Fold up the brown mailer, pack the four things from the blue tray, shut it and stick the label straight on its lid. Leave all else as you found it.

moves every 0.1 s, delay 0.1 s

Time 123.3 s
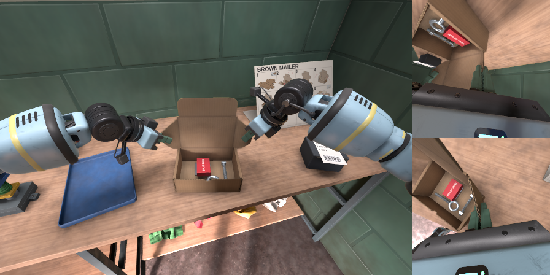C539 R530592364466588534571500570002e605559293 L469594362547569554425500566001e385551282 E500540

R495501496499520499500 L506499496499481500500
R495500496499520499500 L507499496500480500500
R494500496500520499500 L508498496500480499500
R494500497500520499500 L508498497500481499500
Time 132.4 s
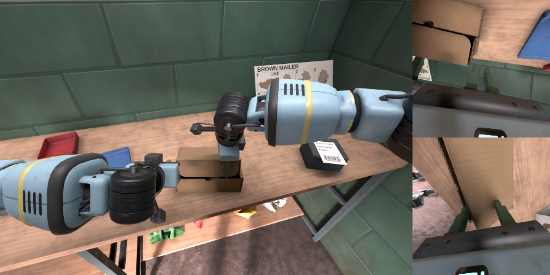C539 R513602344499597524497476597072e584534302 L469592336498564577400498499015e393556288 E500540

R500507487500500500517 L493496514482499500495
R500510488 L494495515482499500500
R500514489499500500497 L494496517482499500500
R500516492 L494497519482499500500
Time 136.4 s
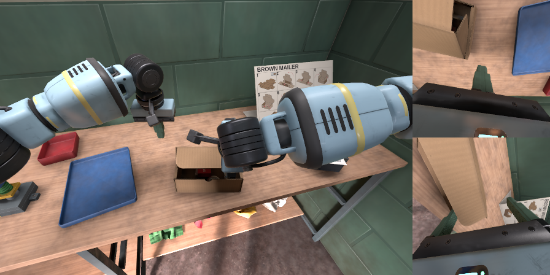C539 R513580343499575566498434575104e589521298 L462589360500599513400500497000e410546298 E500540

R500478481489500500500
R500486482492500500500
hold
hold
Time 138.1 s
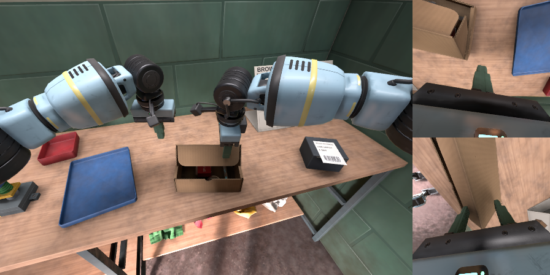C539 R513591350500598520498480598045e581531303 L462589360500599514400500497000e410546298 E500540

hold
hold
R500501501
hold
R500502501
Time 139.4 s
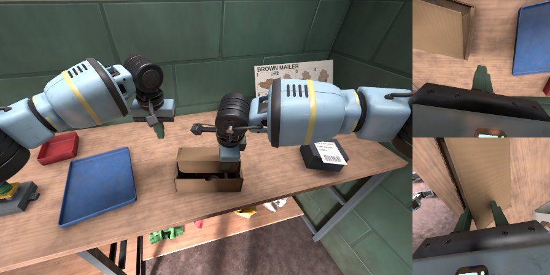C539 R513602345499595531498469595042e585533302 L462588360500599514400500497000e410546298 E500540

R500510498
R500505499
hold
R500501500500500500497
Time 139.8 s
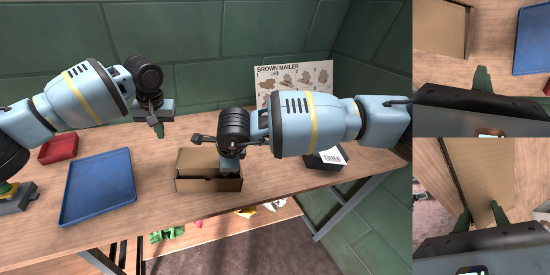C539 R513604344499594534498466594045e586534302 L462588360500599514400500497000e410546298 E500540

hold
hold
R500501494492500499523
R500501489487500500540
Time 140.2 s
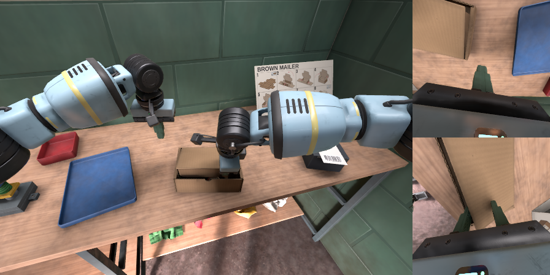C539 R514604343500595531498469595048e585534302 L462588360500599514400500497000e410546298 E500540

R500502486490499500540
R500503487496500500534
R500506489500500500500
R500509493502500500500
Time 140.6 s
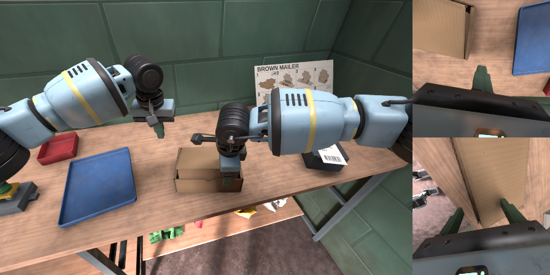C539 R514605338500597523498477597096e586535302 L462588360500599514400500497000e410546298 E500540

R500512495
R500514495
R500514497
R500510498499500500481
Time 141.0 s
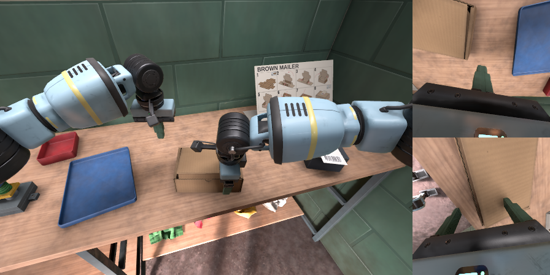C539 R514610337499597525498475597096e586537302 L462588360500599514400500497000e410546298 E500540

R501490498
R503470499499500500460
R511460501e512476493
R521463500499500500469
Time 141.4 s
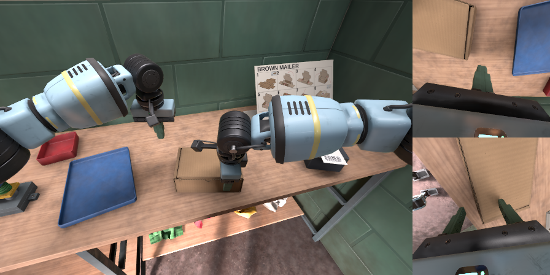C539 R515603337499597525498475597060e589532300 L462588360500599514400500497000e410545298 E500540

R527467500
R528471500
R518482500
hold
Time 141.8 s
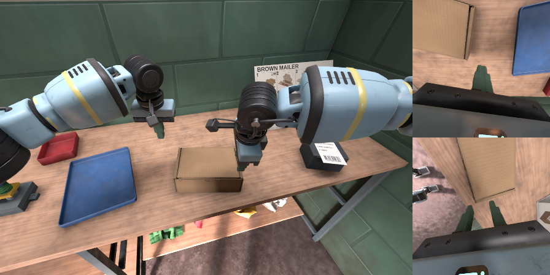C539 R526589337499597524498476597036e598526296 L462589360500599514400500497000e410546298 E500540

R500500500
hold
hold
R500501499
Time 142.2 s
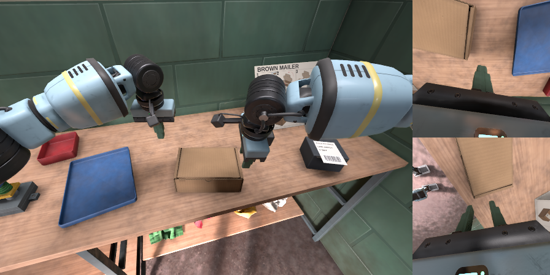C539 R526589337499597524498476597036e598526296 L462588360500599514400500497000e410546298 E500540

R498502498499500501500
R496504497498500503500
R494505496497501505500
R492506494496502507500 L500500500
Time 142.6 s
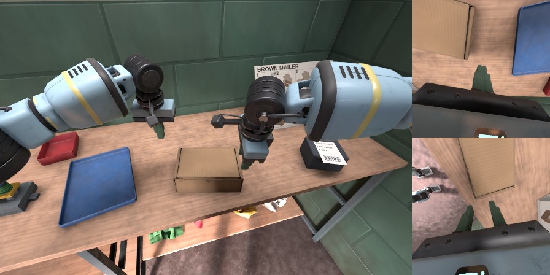C539 R525590336496598521499479598036e599528296 L462588360500599514400500497000e410546298 E500540

R490507493496502509500
R488508491495502511500e508517499
R487509490493503512500e509521499
R487509489492504513500e509522498
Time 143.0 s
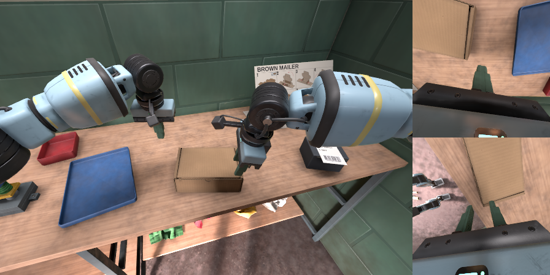C539 R519594331479597512507489599036e602534296 L462588360500599513400500497000e410545298 E500540

R485507489492505515500e510523497
R485505488491506516500e511524495
R486506488490506517500e512527494
R486502490490508518500e513527492
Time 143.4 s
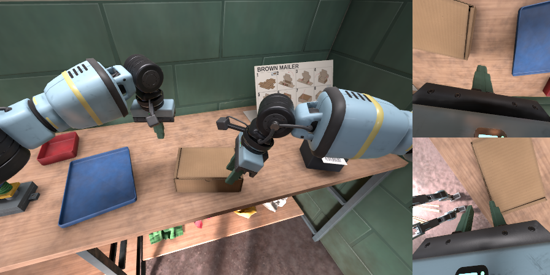C539 R513596327460592503515504599036e607544294 L462588360500599514400500497000e410546298 E500540

R488502490489509519500e514529490
R490498492489510520500e515528487
R492497494488512520500e515529485
R495495498487513520500e515530483
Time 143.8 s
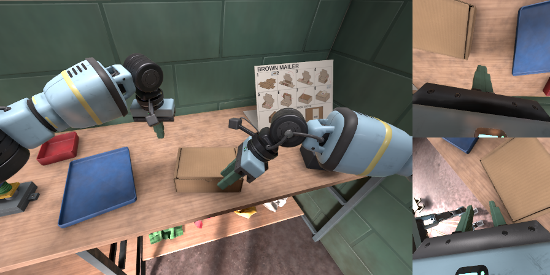C539 R509595323435576496525527593036e613556289 L462588360500599514400500497000e410545298 E500540

R499495500487514520500e515530480
R504494503487515520500e516528477
R509493506487517520500e517526475
R513494509487518519500e517524473
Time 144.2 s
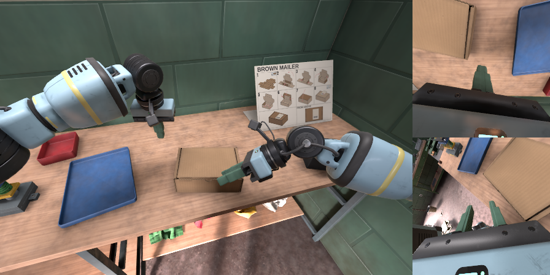C539 R510592324415553500533554578036e620568279 L462588360500599514400500497000e410546298 E500540

R518494511487519518500e516522471
R524495513488520518500e516519469
R529498514488520517500e517517467
R534499515488520516500e515513467
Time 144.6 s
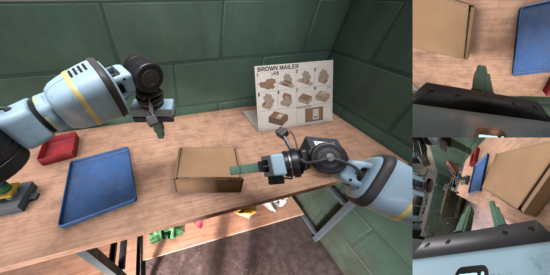C539 R520590330407531518535576555036e627577266 L462588360500599513400500497000e410546298 E500540

R538499516488521515500e515509467
R541502515488522514500e515506467
R543504514489521512500e514504467
R546503513490521511500e513499468
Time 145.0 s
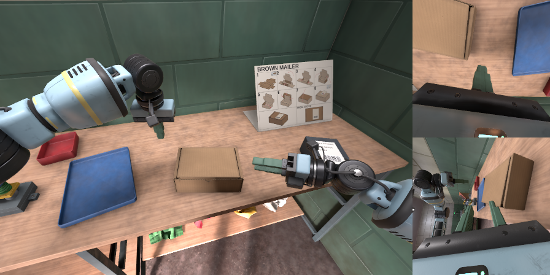C539 R538591337411517543531591528036e634580252 L462588360500599513400500497000e410546298 E500540

R548505511490521510500e513496469
R548507509491520509500
R548506507491520508500
R547505506492519507500
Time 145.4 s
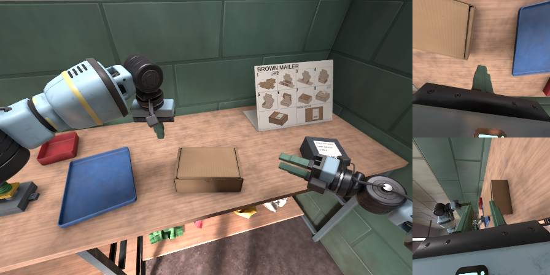C539 R562593342428514568522597503036e640576239 L462588360500599514400500497000e410546298 E500540

R545505504493518506500
R544505503493517506500
R542504502493517505500
R538504501494516504500
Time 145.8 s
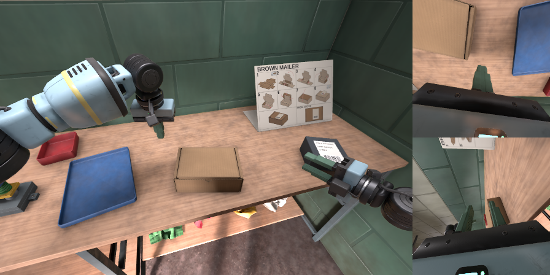C539 R578595343444517581514598489036e644570231 L462588360500599514400500497000e410546298 E500540

R534503500495514503500
R532503499495513503500
R529502499495512502500
R525502499496511502500
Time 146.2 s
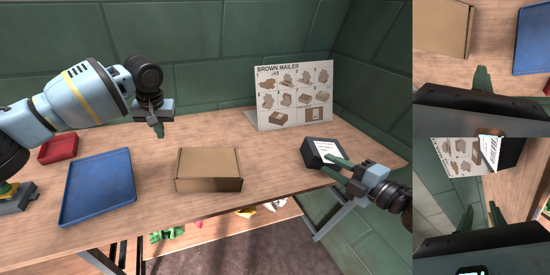C539 R593597343460522589507598479036e646563227 L462588360500599514400500497000e410546298 E500540

R522501500497510502500
R520501499497510502500
R517501499497508501500
R514502499497507501500
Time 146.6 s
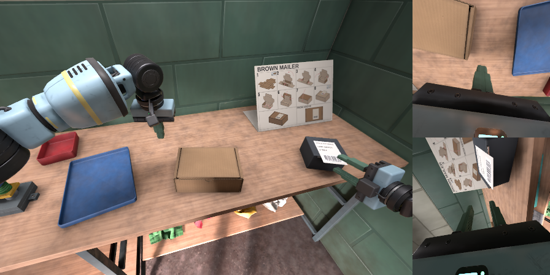C539 R602597343472525593501597474036e647557226 L462588360500599514400500497000e410546298 E500540

R512501500497506501500e501490502
R509501500498506501500e501492501
R508500500498505500500e501493501
R506501499498503500500e501494501
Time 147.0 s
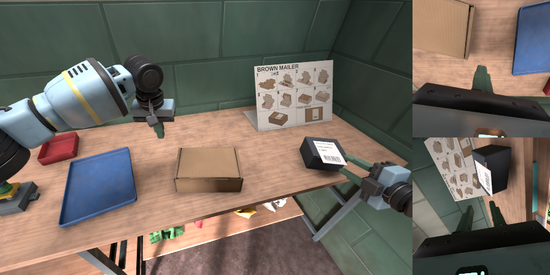C539 R606598343480528594497596471036e648554227 L462589360500599514400500497000e410546298 E500540

R505501499499503500500e501495501
R503501500
R502500501500501501500
hold
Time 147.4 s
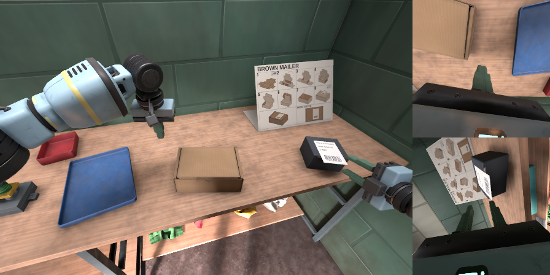C539 R608598343483529594496595470036e648552227 L462588360500599514400500497000e410545298 E500540

hold
hold
R502504502500501499497
R503508505
R504508507
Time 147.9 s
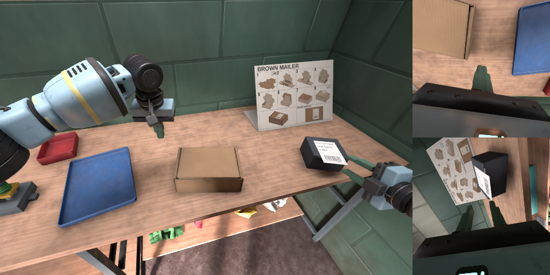C539 R608599343484529594496595470033e648554227 L462588360500599514400500497000e410545298 E500540

R503510506
R503510506499501500500
R502510507
R503509507
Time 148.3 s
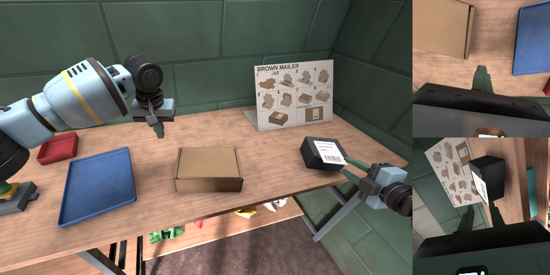C539 R609603346484530594496595469033e646561228 L462588360500599514400500497000e410545298 E500540

R503509509500500500497e495518503
R504507515500501500500
R503505517
R502502511
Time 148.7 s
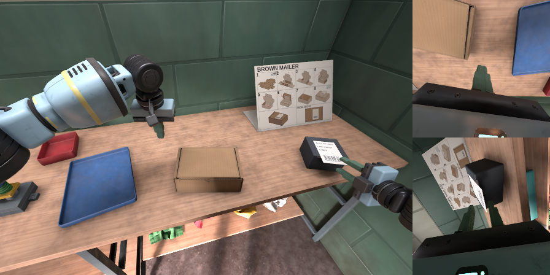C539 R610607352485530594496595469030e644568232 L462588360500599514400500497000e410546298 E500540

hold
R500500499
R500500499500500500470
hold
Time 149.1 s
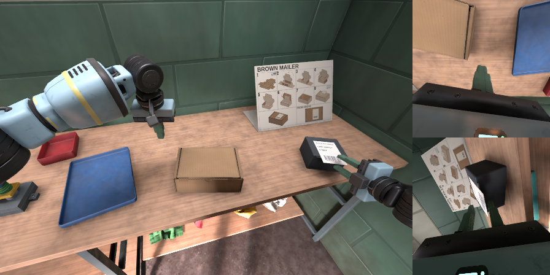C539 R610607354485530594496595469025e644568232 L462588360500599514400500497000e410546298 E500540

hold
hold
R500500500
hold
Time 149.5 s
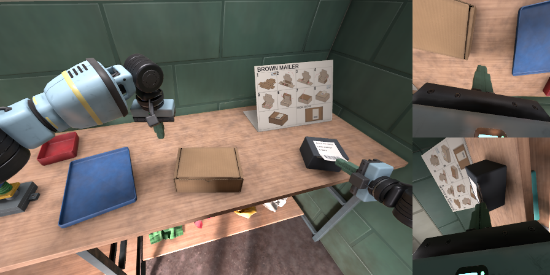C539 R610607354485530594495595469000e644568232 L462588360500599514400500497000e410546298 E500540

hold
hold
R500479501 L513502504
R499459502 L526503507
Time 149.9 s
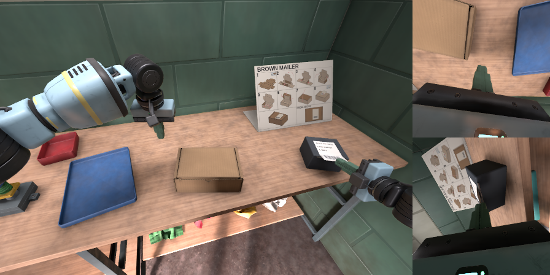C539 R610601354485530594495595469000e645566232 L466589361500599513400500497000e412546298 E500540

R491452502 L532503507e529496508
R481460501500499500500 L531504507
R466476499500498500500 L531503508
R455492498500497500500 L529503508
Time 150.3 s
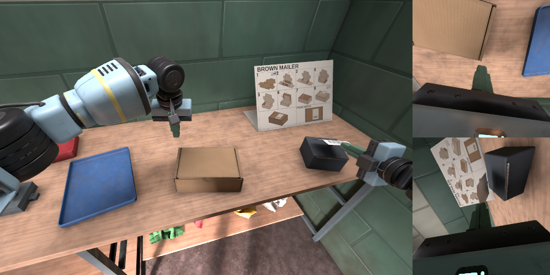C539 R602587354483530594496595469000e646557235 L478590364500599513400500497000e425545302 E500540

R449500498500497500500 L518503505
R448500499 L506501502
R448500498500498500500
R448500498500497500500
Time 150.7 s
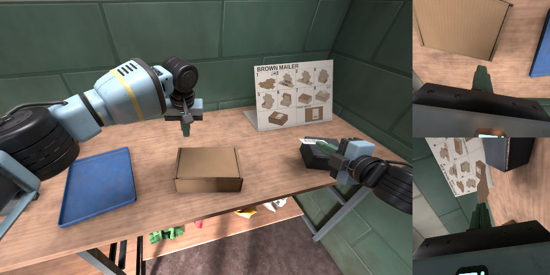C539 R577587353480530593498595469000e642570243 L482591366500599514400500497000e431545303 E500540

R449500498501497500500
R449501498
R449500498500498500500e474527528
R449500498500497500500e472524529 L500500500
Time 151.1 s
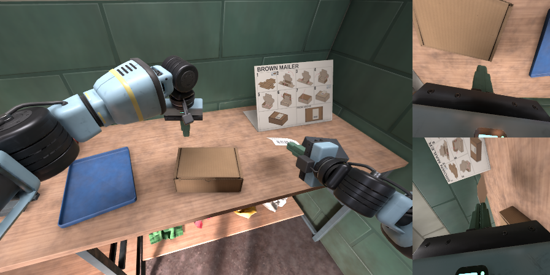C539 R558587351477530593499595469000e631583254 L482591366500599514400500497000e430545303 E500540

R448500498500497500500e469524528
R448501497e464524528
R449499498500498500500
R449501498500497500500
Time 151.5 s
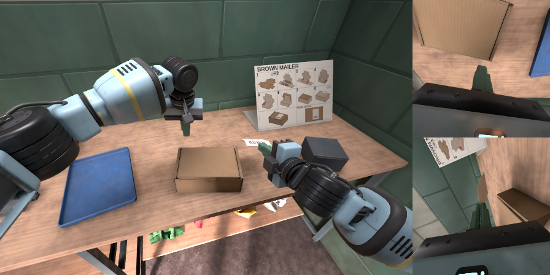C539 R535587350474530592500595469000e616593266 L482591366500599514400500497000e431545303 E500540

R448501498500497501500
R449500498500498501500
R449500497500498500500
R453500497500498500500
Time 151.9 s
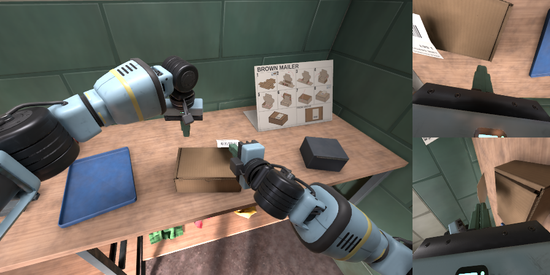C539 R513587348470530591501595469000e598600274 L482591366500599514400500497000e431545303 E500540

R470500498
R490500500
hold
R501500500
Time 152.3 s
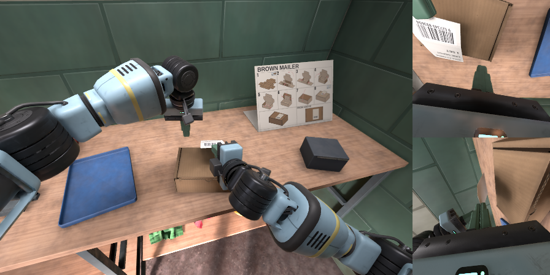C539 R505587348469530590501595469000e591601277 L482591366500599514400500497000e430545303 E500540

R501502499
R503512493
R505523487 L503501500
R504526486 L517506499500501500500
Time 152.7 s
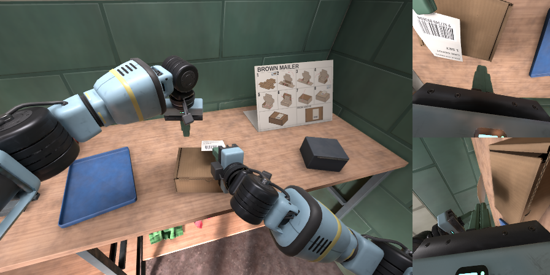C539 R507592345469530590501595469000e593604273 L483591366500599514400500497000e431545303 E500540

R502524488e507508486 L532512498500502500500
R500523489 L541518498500502500500
R500521492 L542523499
R500517494 L536527499
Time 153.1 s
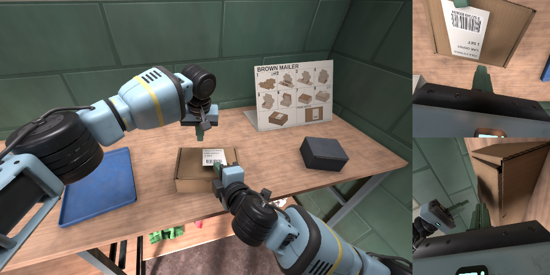C539 R507602341469530590500595469000e595607267 L498598366500599513400500499000e445548303 E500540

R501512496 L527528499
R500506497 L515526500
L505521500
L500512500
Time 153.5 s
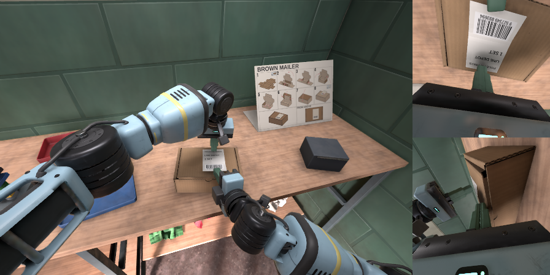C539 R507605340469529591500595470000e595608265 L506609366500599513400500499000e454553301 E500540

R500502498499500499500 L499505500
hold
hold
R500498497499500500510
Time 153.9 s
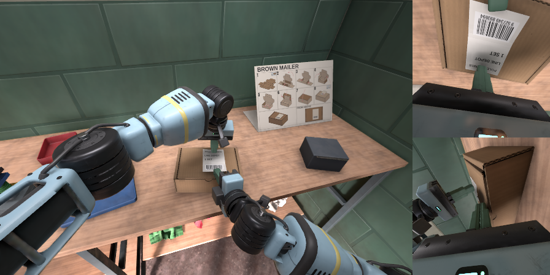C539 R507605340469529591501595469000e595608265 L506609366500599514400500499000e454554301 E500540

R500496494499499500520
R500494482499494501500
R501490470499489503505
R508485471500486505500 L499497499
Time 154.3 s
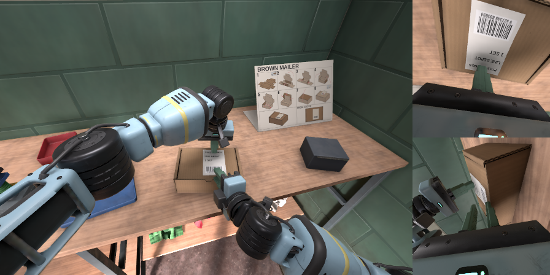C539 R508602332459529586501595469024e600607263 L506609366500599514400500499000e454554301 E500540

R515481476500484506505 L499492497
R525479486500485505500 L500493490e487494503
R533479495500488504505 L500500483
R536479499500490503500 L500507487
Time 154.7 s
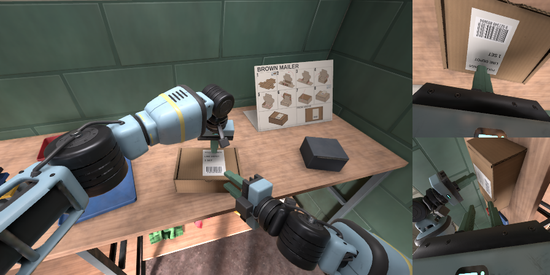C539 R517595327442526577501595469034e621594258 L506608361500599514400500499000e449553302 E500540

R536480499500490503506 L499509494
R537480500500490503500 L500500498
R534481500500491503500 L500492496
R521487500500495502500 L500493489
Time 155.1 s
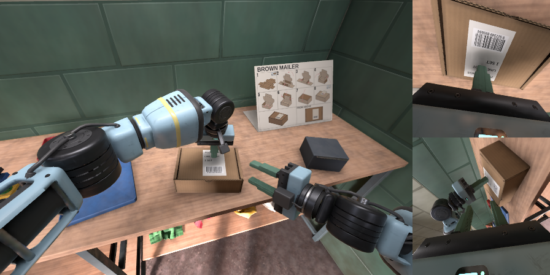C539 R533586327431523568501595469040e638573250 L506608359500599514400500499000e447553302 E500540

R507496500500498501500 L499500483
R500500500 L499508487
L500509495
L500501498
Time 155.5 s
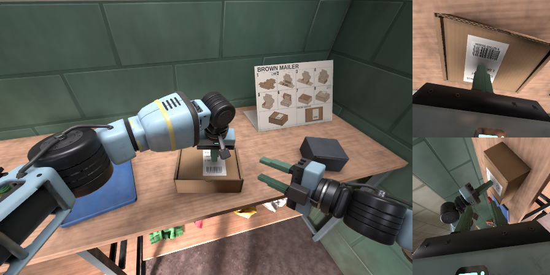C539 R535585327429523567501595469040e640570248 L506610354500599514400500499000e444555302 E500540

L501492496
L500493489
L500500483
L500507487
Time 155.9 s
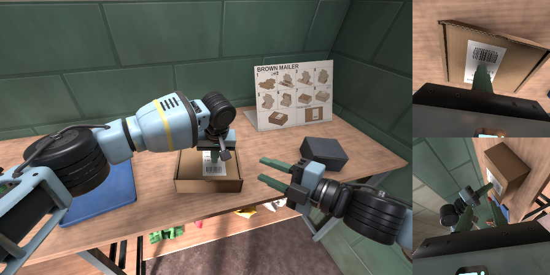C539 R535585327429523567501595469040e639571248 L506608350500599514400500499000e441555302 E500540

L500509495
L500501498
L500492497e497493501
L500493490e494494501
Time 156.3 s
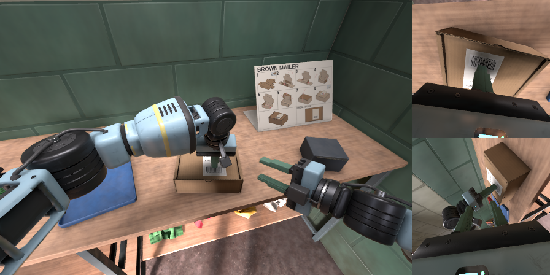C539 R535585326429523567501595469040e639571248 L506608348500599513400500499000e439555302 E500540

L500501484
L500507487
L499507495500500500510
L496490499500500500507
